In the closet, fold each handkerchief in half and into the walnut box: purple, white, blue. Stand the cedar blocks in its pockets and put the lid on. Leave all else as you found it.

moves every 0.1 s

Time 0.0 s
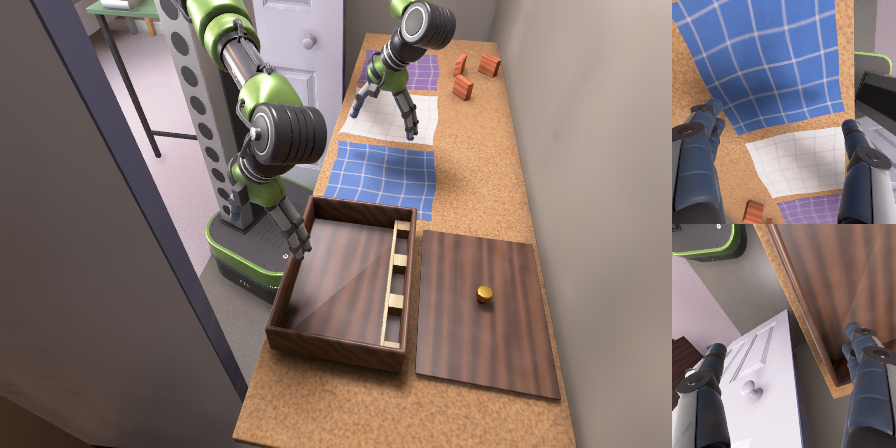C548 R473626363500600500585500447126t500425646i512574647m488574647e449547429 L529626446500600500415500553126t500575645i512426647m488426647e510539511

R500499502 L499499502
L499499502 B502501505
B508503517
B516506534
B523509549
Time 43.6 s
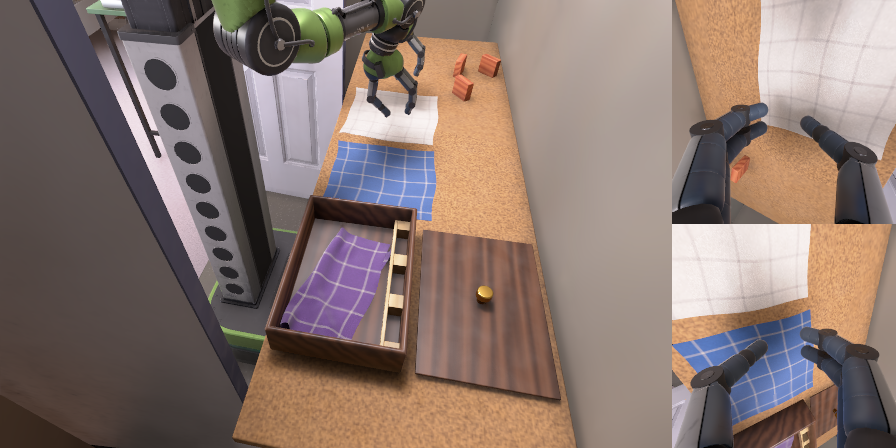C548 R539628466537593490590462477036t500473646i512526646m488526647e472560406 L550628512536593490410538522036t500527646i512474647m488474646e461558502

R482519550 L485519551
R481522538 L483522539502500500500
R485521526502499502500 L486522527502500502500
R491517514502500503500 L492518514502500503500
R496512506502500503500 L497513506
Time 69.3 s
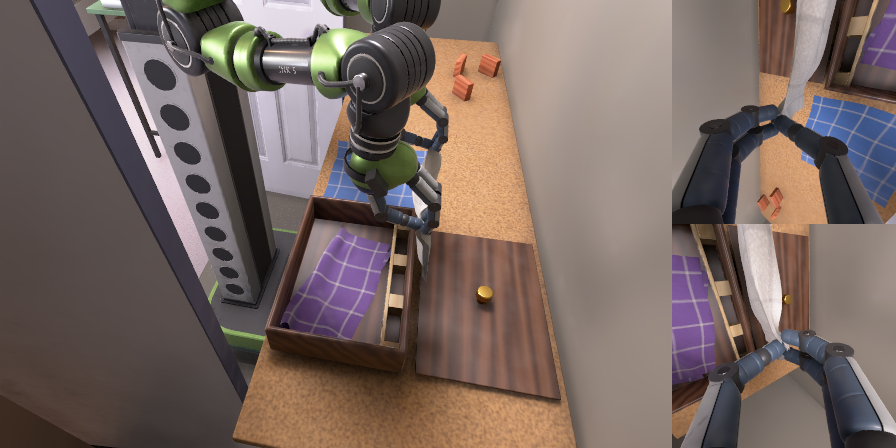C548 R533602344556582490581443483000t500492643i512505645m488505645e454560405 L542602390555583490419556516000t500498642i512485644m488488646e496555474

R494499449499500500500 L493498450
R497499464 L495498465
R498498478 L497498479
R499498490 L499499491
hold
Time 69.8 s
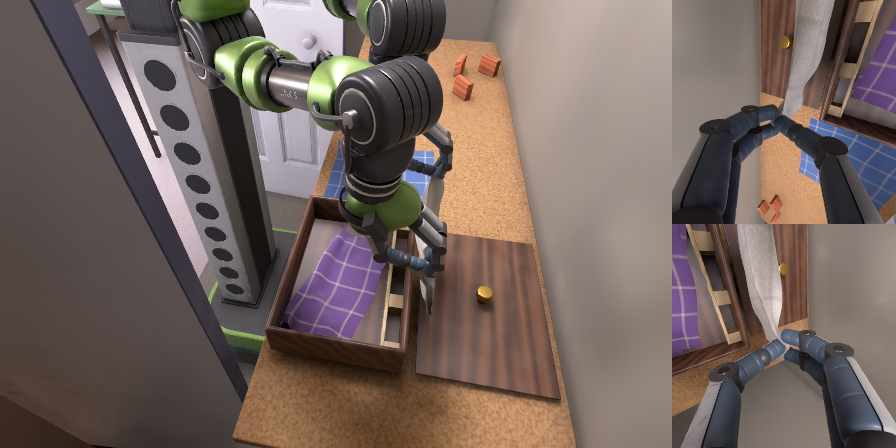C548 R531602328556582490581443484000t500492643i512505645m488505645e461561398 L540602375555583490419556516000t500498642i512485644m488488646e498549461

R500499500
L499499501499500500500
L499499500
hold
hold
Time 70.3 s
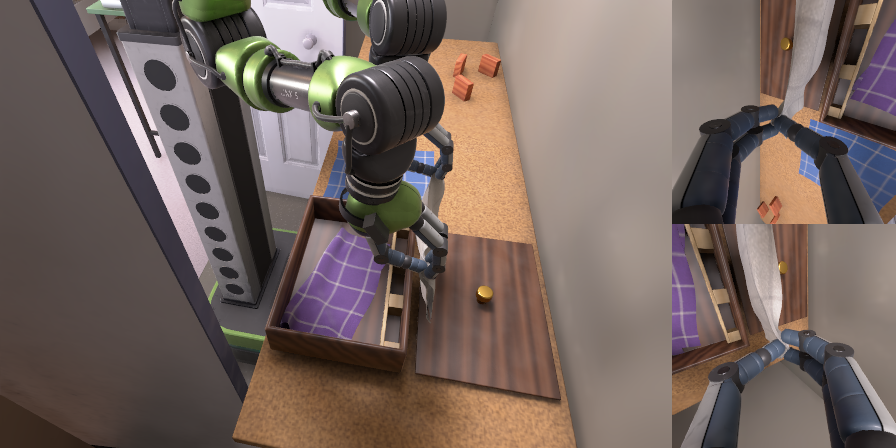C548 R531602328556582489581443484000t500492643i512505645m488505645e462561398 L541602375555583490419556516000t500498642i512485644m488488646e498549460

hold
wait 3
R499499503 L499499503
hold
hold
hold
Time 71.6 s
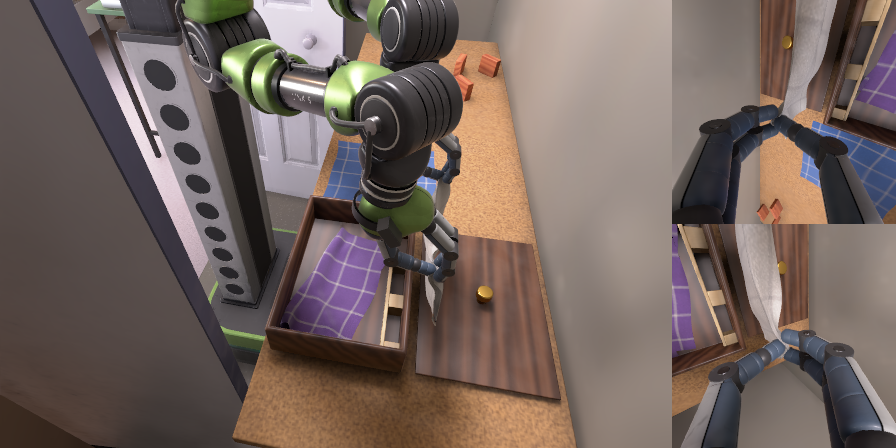C548 R536605328553584490582446484000t500492643i512505645m488505645e463561396 L545605374554584490418554516000t500498642i512485644m488488646e500548459

R520531497502500508500 L520530497501501508500
R513535498502500510500 L513536499502500510500
R502535501502500510500 L502536501502500510500
R492532503501500509500 L492532503501500509500
R482525505501500507500 L482525505501500507500
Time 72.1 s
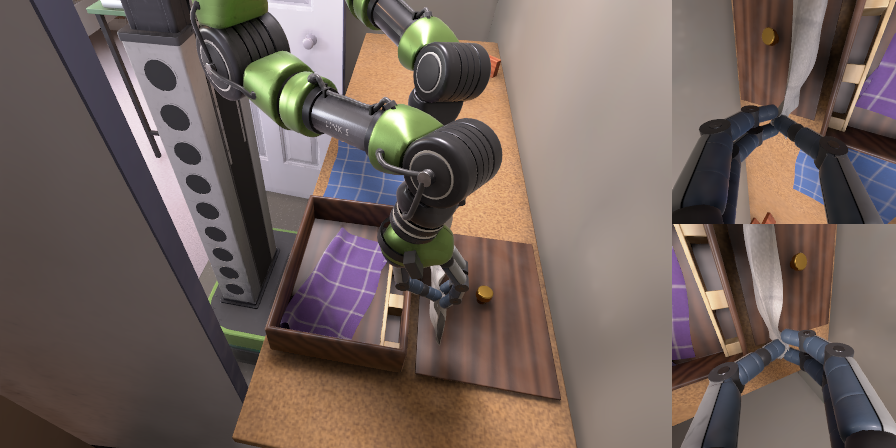C548 R539620327541591492589458482000t500492643i512505645m488505645e469561390 L548620374542591492411543517000t500498642i512485644m488488646e507543453

R474519506501500505500 L474519507501500505500
R470514508501500503500 L470514507500500504500
R468513508500500503500 L468513508500500504500
R468512508500500503500 L469512508500500504500
R469513507500500504500 L469513507501500504500
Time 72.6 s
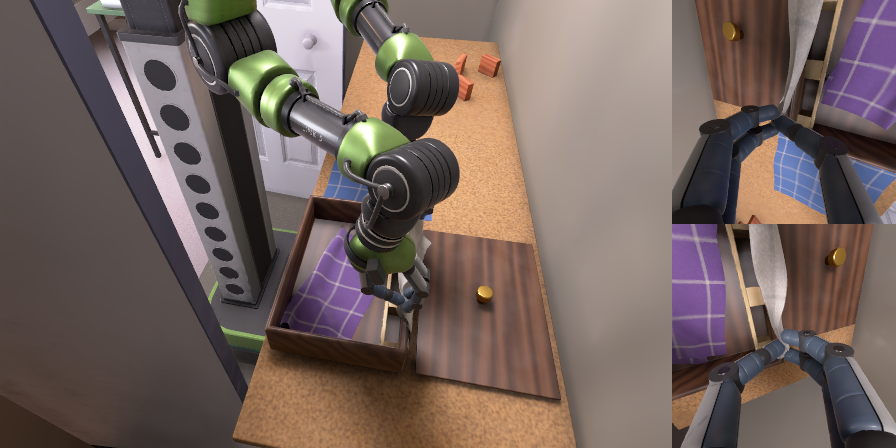C548 R526626330537593493591463482000t500492643i512505645m488505645e465561394 L535626376536593493409537518000t500498642i512485644m488488646e503545455

R469513507501500504500 L469514507501500504500
R469514507501500504500 L469514507501500504500
R469514507501500504500 L469514508500500504500
R470513507500500504500 L470513508500500504500
R472512507500500505500 L471512507500501504500
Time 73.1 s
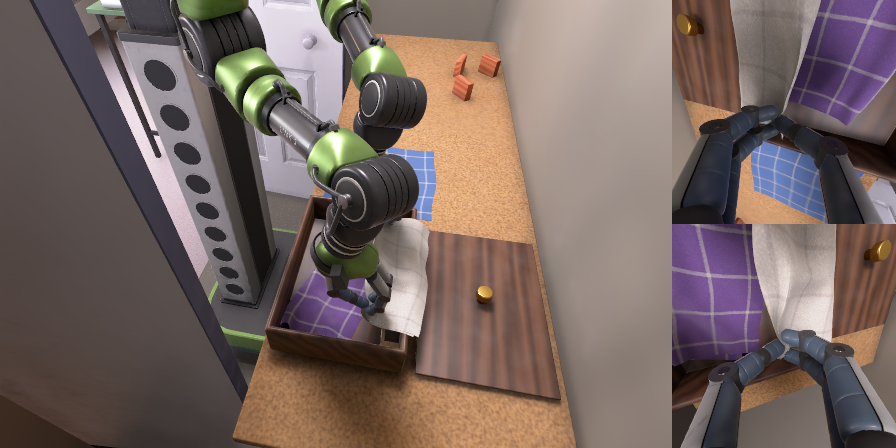C548 R513632332531595494593468482000t500492643i512505645m488505645e460561400 L523632379531595494407532518000t500498642i512485644m488488646e499547458

R473511507501500505500 L473512507501500505500
R474511507501500505500 L474512507501500505500
R474511506501500505500 L475510506501500505500
R476509506500500504500 L476509505501500504500
R478507505500500504500 L478507505501500504500
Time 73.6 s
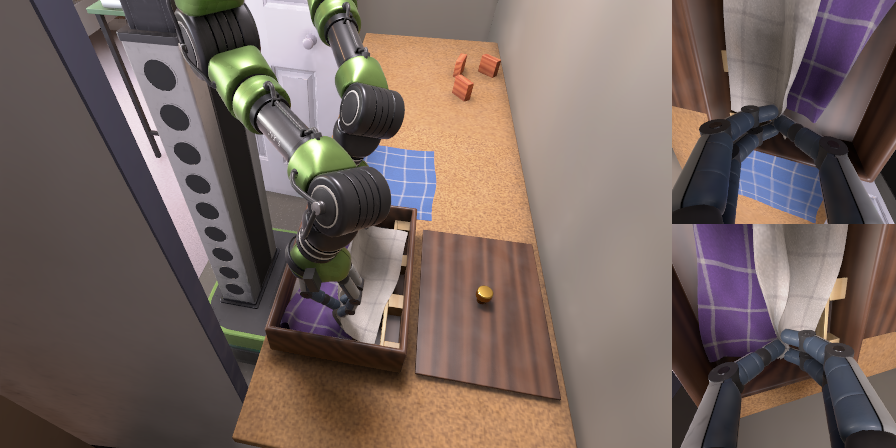C548 R503637334525597495595475482000t500492643i512505645m488505645e458561403 L512637381525597496405525519000t500498642i512485644m488488646e496548459

R480506505500500503500 L480507505500500503500
R482505505501500503500 L482505505500500503500
R484505504501500503500 L483505504500500503500
R485504504500500503500 L485504504500500503500
R488504503 L488504504
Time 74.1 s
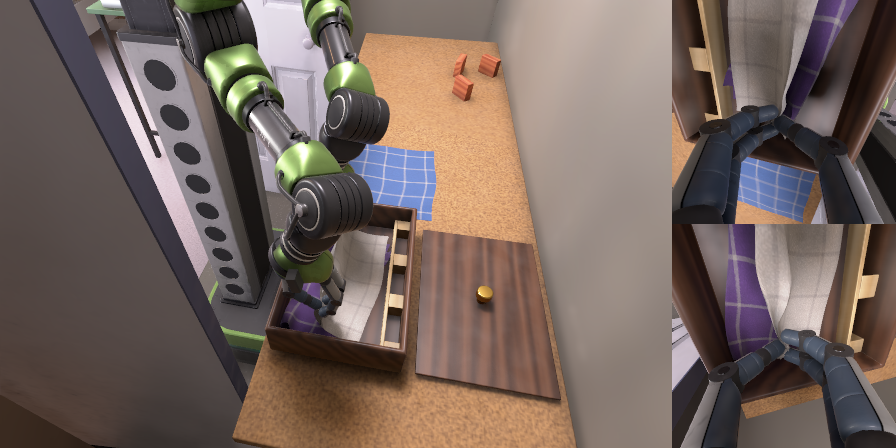C548 R496640336521598496596479481000t500492643i512505645m488505645e457561406 L505640382521598496404521519000t500498642i512485644m488488646e494549460

R491502503500500502500 L491502503500500502500
R494501502
R497500502
L499500501
hold
hold
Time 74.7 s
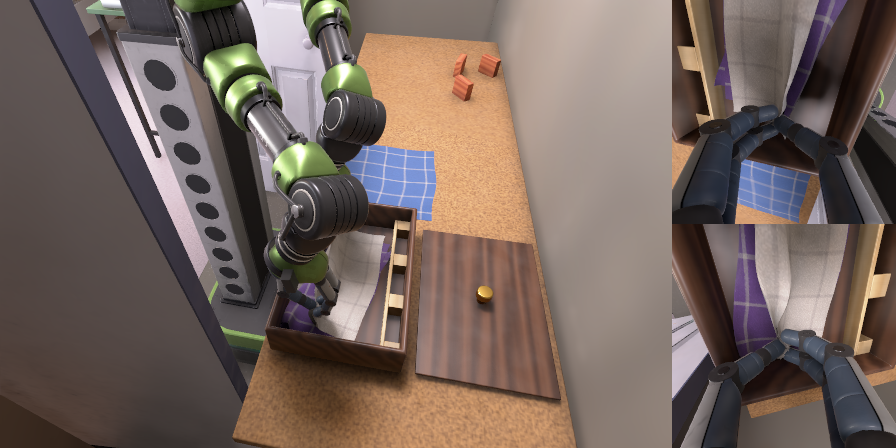C548 R494640336519598496596480481000t500492643i512505645m488505645e457560406 L503640383519598496404520519000t500498642i512485644m488488646e494549460

hold
Rt500507497i500494497m500494497 Lt500495497i500501500m500511496
Rt500496500i500505500m500505500 Lt500508501i500496501m500501499
Rt500485502i500516501m500517501 Lt500523503i500491502m500490500
Rt500481503i500520502m500520502 Lt500526503i500489502m500486500
Rt500485502 Lt500522502m500487501
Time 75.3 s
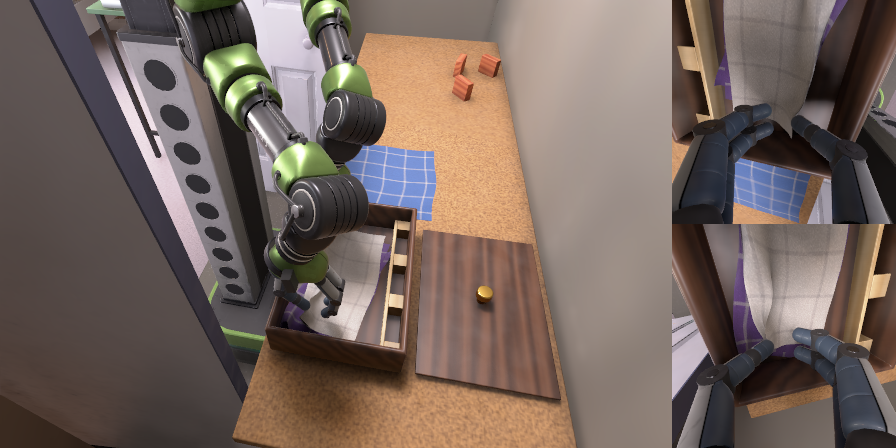C548 R494640336519598496596480481026t500477645i512521646m488521646e457560406 L503640383519598496404520519025t500520645i512477646m488479646e494549460

Lt500511501
Rm500503500
Lt500501500
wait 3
L499499501
hold
hold
R499498501
hold
R500497501500500499500 L501497501500500498500
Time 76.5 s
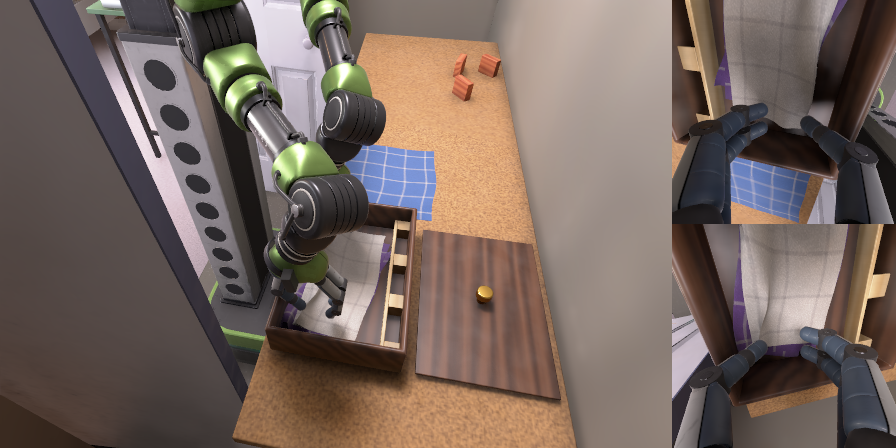C548 R494640336519598496596480481036t500473645i512526647m488526647e457560407 L503640383519598496404520519036t500527645i512474646m488474647e494549460

R502494501499500497500 L503493501500500497500
R507487500499500494500 L506486500499500494500
R512478498498500491500 L511478498498500491500
R517471497498500489500 L516471497498500489500
R520466496497500488500 L520466497498500488500
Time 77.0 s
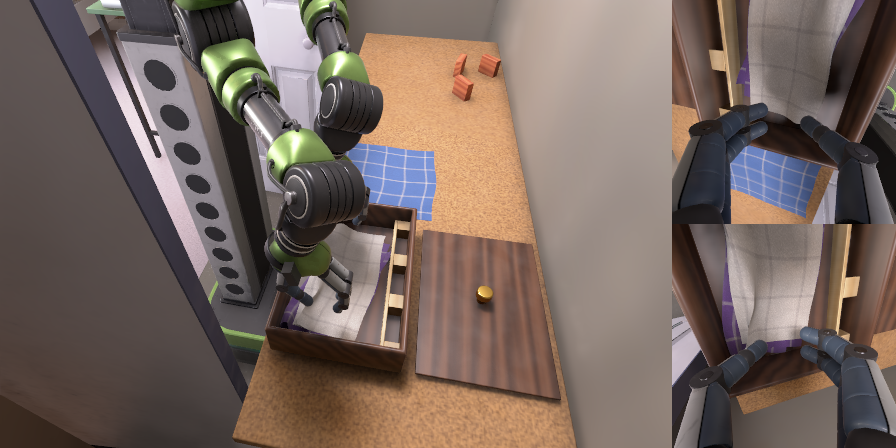C548 R498634335528596495594472482036t500473645i512526647m488526647e456560408 L507634382528596495406529518036t500527645i512474646m488474647e492551463

R520468497498500490500 L520468497498500490500
R517474498498500492500 L517474497498500492500
R511483499 L512483499
R506490500
R502495500500500499500 L502496500
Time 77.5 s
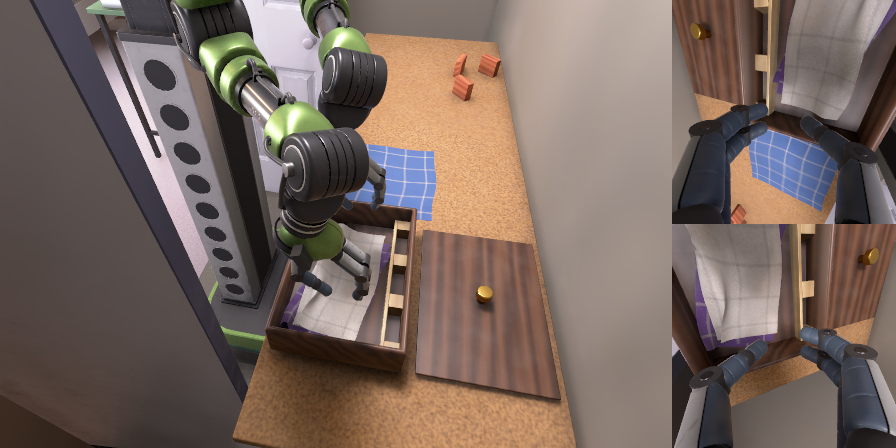C548 R504624334538592492591462482036t500473645i512526647m488526647e455560409 L514624381537592493409538518036t500527645i512474646m488474647e492552465

L500498501500500499500
hold
hold
hold
R503499508 L502500508
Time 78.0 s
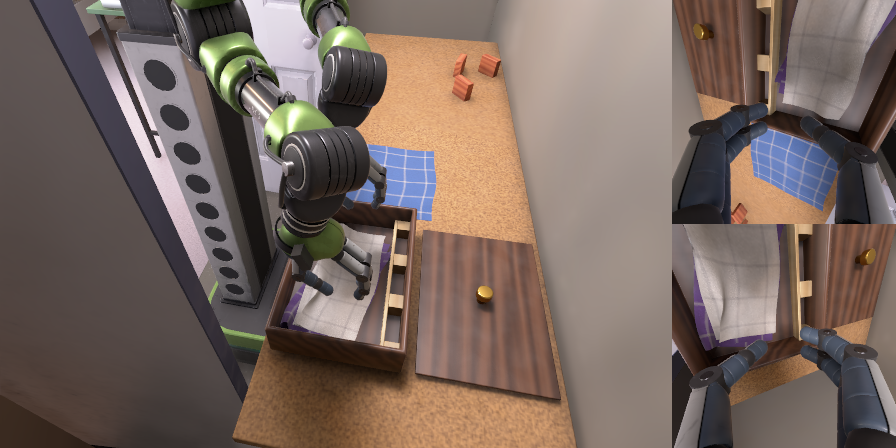C548 R505624334538592493591461482036t500473645i512526647m488526647e455560409 L514624381538592493410539518036t500527645i512474646m488474647e492552465

R506500517 L506500517
R512500532 L513501532
R517501545 L518501544
R522501555500500500500 L522502555500500501500
R524501561 L524502561
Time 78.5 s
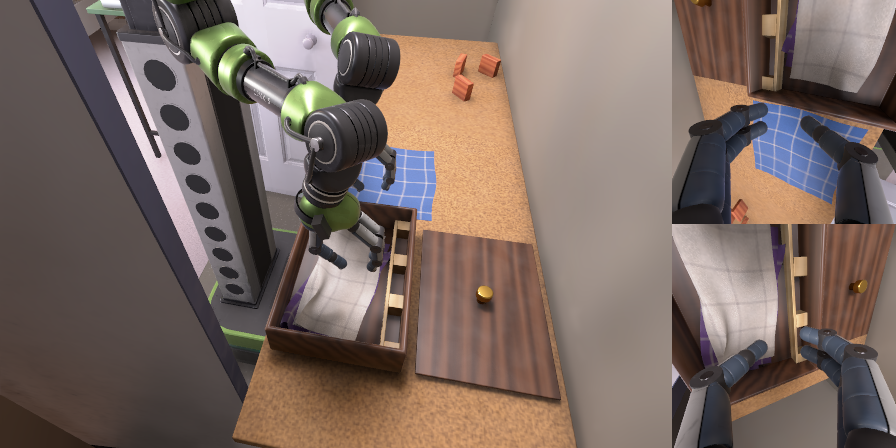C548 R511625349537592492591462482036t500473645i512526647m488526647e448559413 L520625396537592492409538518036t500527645i512474646m488474647e492557477

R525501563 L525502563
R525502564501500500500 L526502564
R526502564 L526502564
R525502564501500500500 L526502564501500500500
R525502564 L525502563
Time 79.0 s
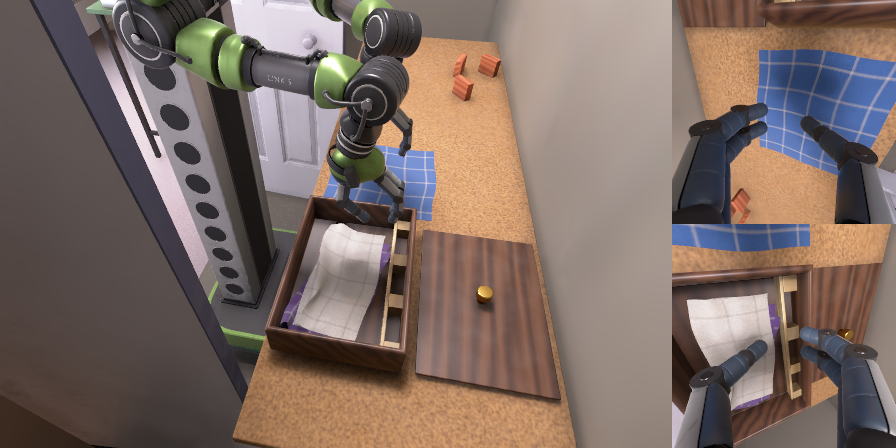C548 R522625376536593492591463482036t500473645i512526647m488526647e437557407 L531625423536593492409537518036t500527645i512474646m488474647e488561498

R523503564 L523503563
R516506563 L515506562
R506510561 L506510561500500499500
R493516556501500499500 L493516556500500498500
R485520550 L484520550
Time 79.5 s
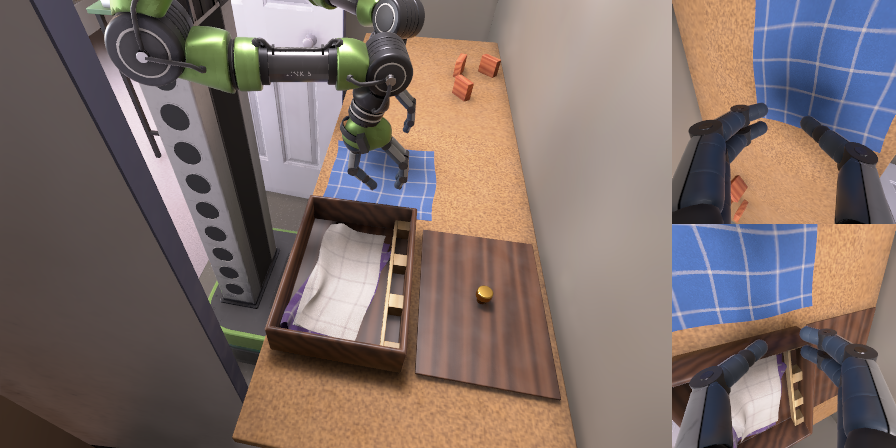C548 R526630401537593491591462482036t500473645i512526647m488526647e437558395 L535630448537593492409537518036t500527645i512474646m488474647e478561514

R482522539501500500500 L482522538501500500500
R485522527502500502500 L485522527501500501500
R491518515 L491518514501500503500
R497513507502499503500 L496514507
R500508502
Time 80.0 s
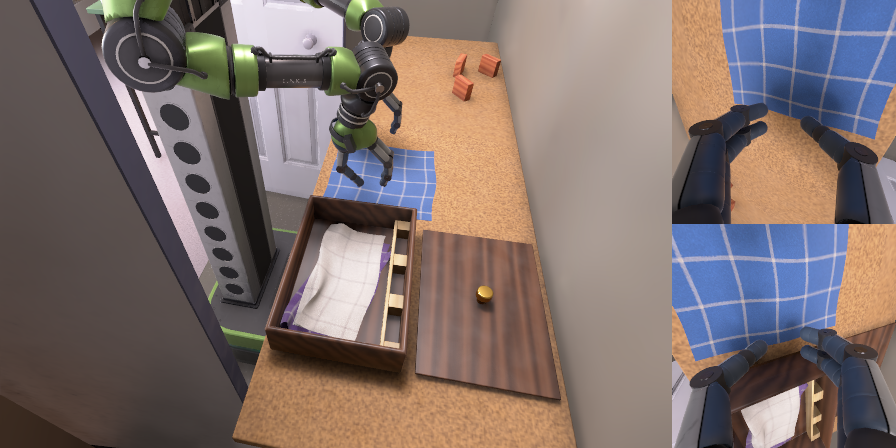C548 R521637410535594493592465482036t500473645i512526647m488526647e437557390 L530637457535594493408535519036t500527645i512474646m488474647e471559520

L500504500
L500501500500500501500
L499500500
hold
R499500500
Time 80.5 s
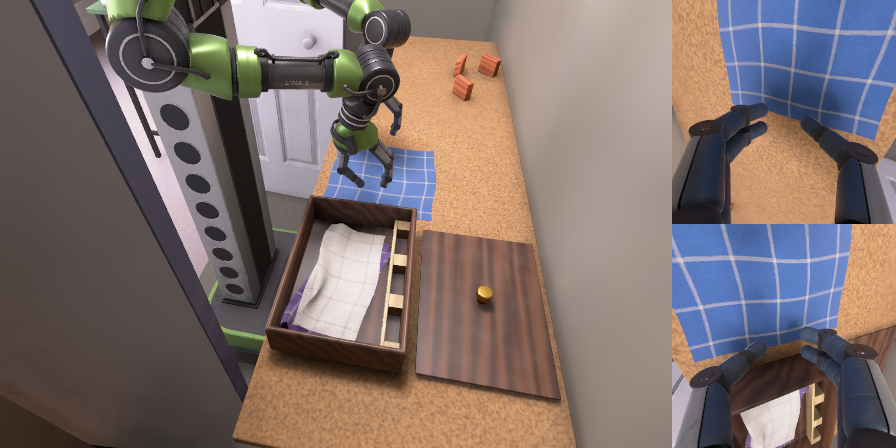C548 R521638410534594493592465482036t500473645i512526647m488526647e438558390 L530638457534594493408534519036t500527645i512474646m488474647e471559519

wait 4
R499500499 L499500499
hold
hold
L500500500
R500500500
hold
hold
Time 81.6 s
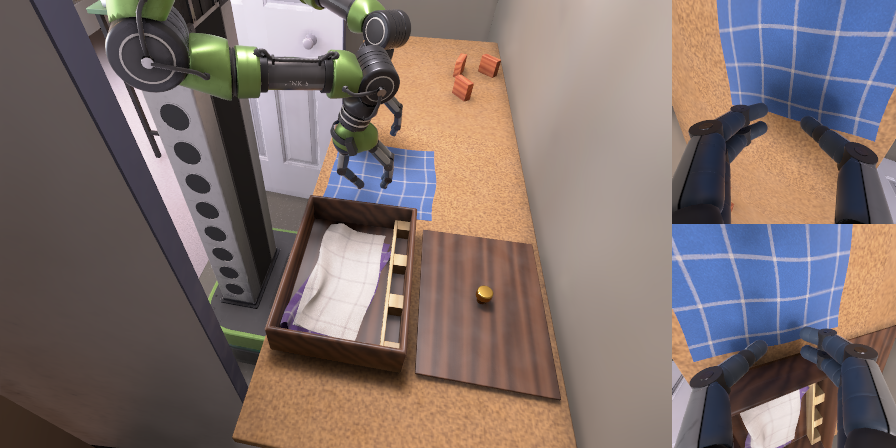C548 R521638410534594493592465482036t500473645i512526647m488526647e438558391 L531638457534594493408534519036t500527645i512474646m488474647e472559519

R499504501 L499504500
R499508502 L499508499
R499515503 L498515498
R499520504 L498520497
R499523503 L498523497
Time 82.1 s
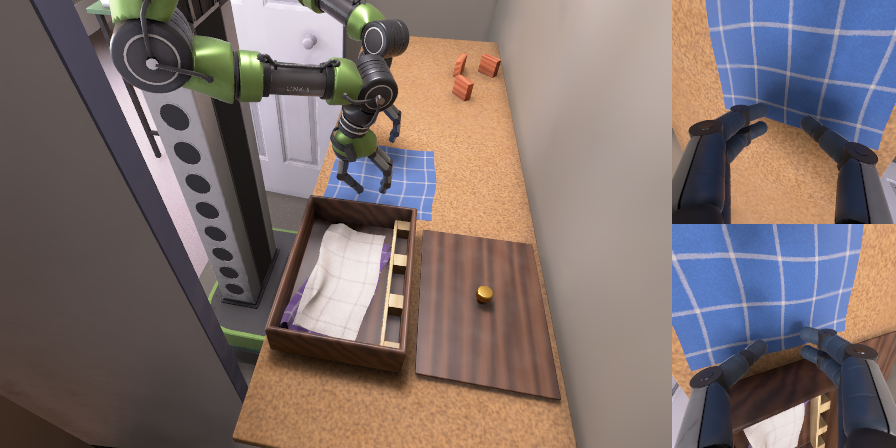C548 R521644411534594493592465482036t500473645i512526647m488526647e439558390 L530644456534594493408534519036t500527645i512474646m488474647e473559518

R500522503 L498522498500499500500
R500517501 L499517499
R500512501 L500512500
R502507499500501501500 L503507500500500501500
R506504497501501502500 L506504501500500502500
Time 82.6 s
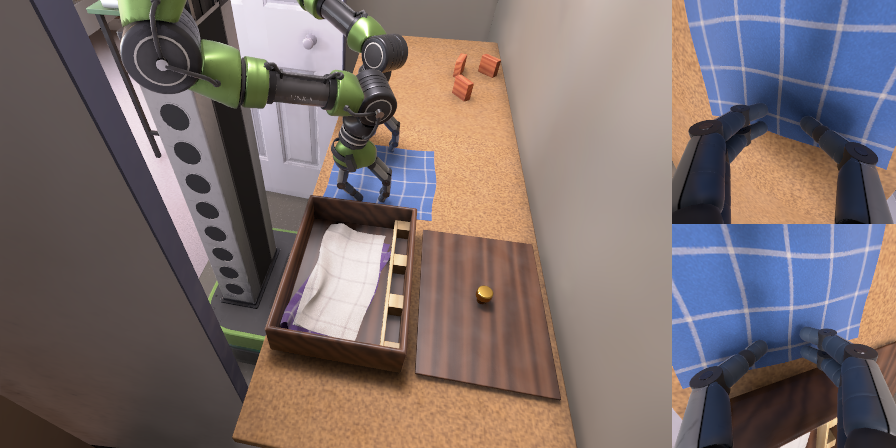C548 R521649411533594493592466482036t500473645i512526647m488526647e442559391 L530650455533594494408534518036t500527645i512474646m488474647e475560516

R510502495501500504500 L510502501501500503500
R513503494501500505500 L514503501501500505500
R514504494502500509500 L514504500502500509500
R513505495502500513500 L514505500503500513500
R512506496503500517500t500502501 L512506500504500517500
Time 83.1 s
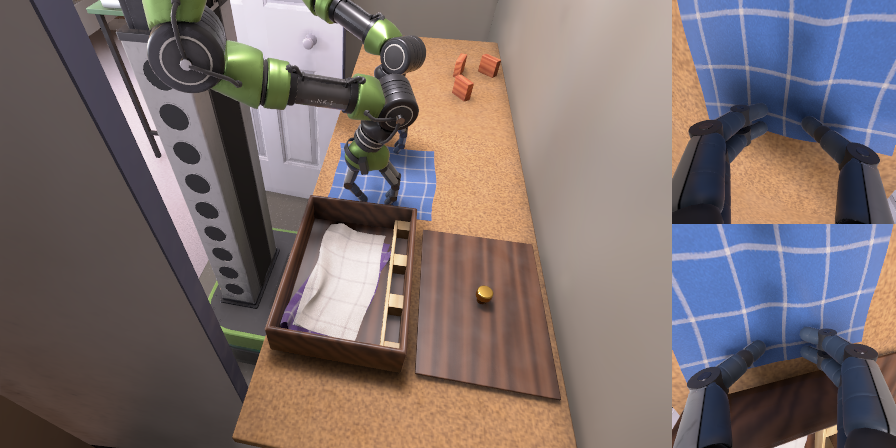C548 R525650410521598496596479481038t500471645i512526647m488526647e450560394 L534650456521598495404522519037t500529645i512474646m488474647e479561510

R511507496503500519500 L511507500505500519500
R509506497503500517500t500504501 L509506500504500517500t500498500
R507506497502500513500t500505500 L507505500503501513500t500497500
R505505498501500507500t500507500 L504504500502501508500t500496500
Rt500508499 Lt500495500
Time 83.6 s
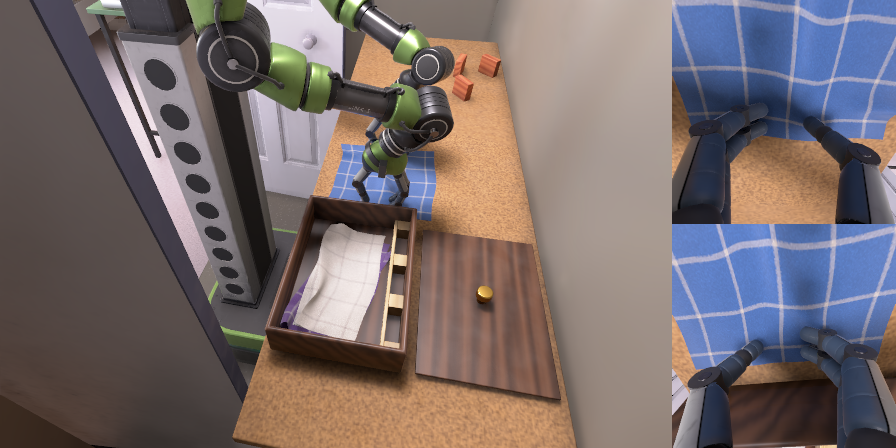C548 R527651409499600500598501480041t500468647i512526647m488526647e466561397 L536652455500600500402500519038t500530646i512474646m488475646e491561500

Rt500509499 L501502501t500497500m500501500
Rt500510498 Lt500494498i500504499m500504499
Rt500510498 Lt500491498i500507499m500507499
Rt500509498i500501500m500501500 Lt500492498i500506499
Lt500496499
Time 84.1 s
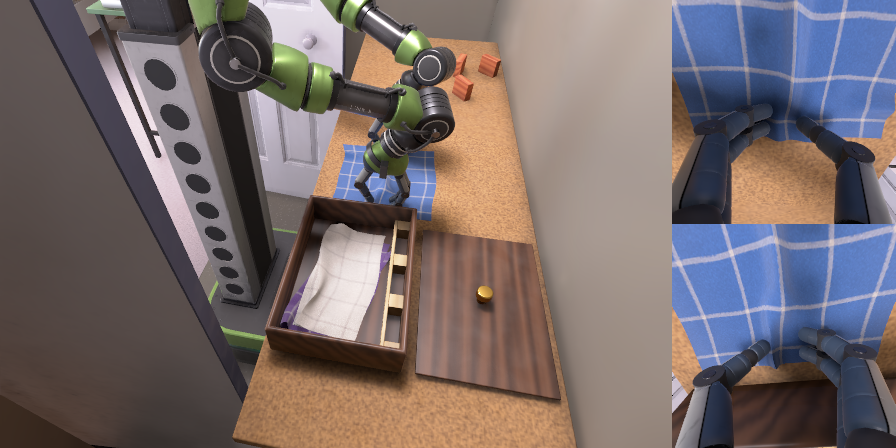C548 R527652409500600500598500480030t500477645i512524646m488524646e466561397 L537652455500600500402500520026t500521644i512480645m488478646e492561500

Rt500503499 Lt500499500i500502500
Ri500503500m500503501 Lt500501501i500500501m500503500
R499501499t500504500i500500501m500501501 Lm500503500
R498501499i500497501m500497501 L497501501t500496499i500504499m500507499
R497500500t500503501 L496501502t500490497i500509498m500512498
R495501500t500503501i500496501m500496501 L495501502t500488496i500510497m500513497
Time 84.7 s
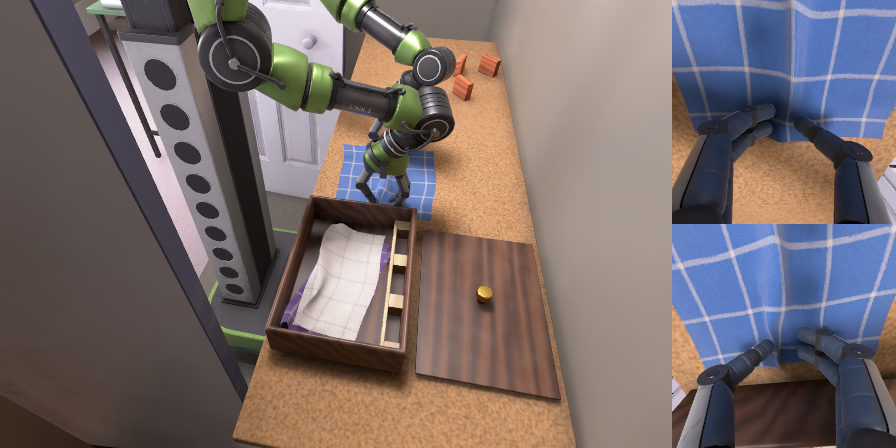C548 R528652409501600500598499480024t500481645i512522647m488522646e466561397 L537652455500600500402500520018t500518643i512484645m488482646e491561500

R494501500t500504501i500495500m500495500 L494501502t500491497i500508498m500511497
R493501500500500501500t500505500i500494500 L494500501t500493498i500506498m500508498
R492502501t500506500i500493500m500494500 L495499501i500505499m500506499
R493502501t500505500i500498499m500494500 L495499501t500496499i500504499
R493502501t500505500m500495500 L495500501i500504500m500504500
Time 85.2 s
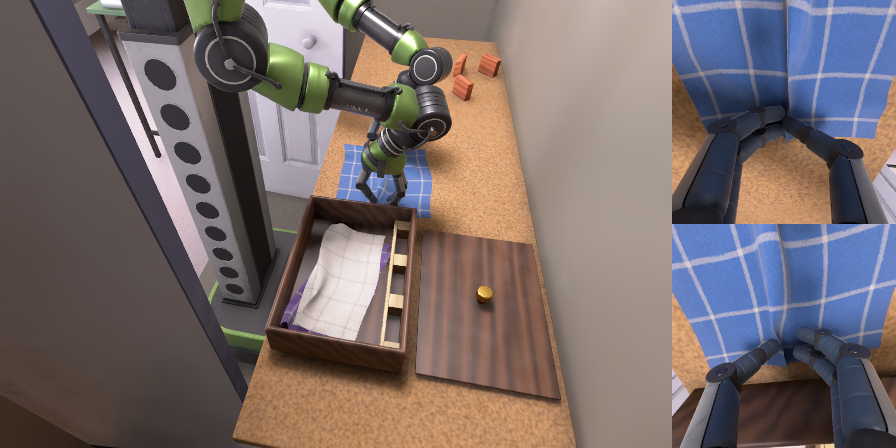C548 R526651409501600500598499480015t500487646i512523648m488516647e464561397 L535652456500600500402500520000t500508640i512492643m488494643e490561501

R493502501t500505500m500494500 L495500501t500496499i500504499m500504499
R493502501t500505500i500498499m500494500 L495500501i500505499
R493502501t500505500m500498500 L495499501t500495499m500505499
R492502501t500506500m500498499 L496499501
Rt500505500 L497500501t500494498i500505498m500505498
